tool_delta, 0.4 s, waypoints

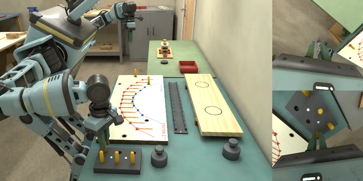R -121 504 605, 0 100 0, -51 0 -86, 10. L -49 383 1516, -1 100 0, 27 0 -96, 21. Base. Camera 1406, -1 45 89, 100 2 0

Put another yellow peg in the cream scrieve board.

R497493472500500499490 B500499500
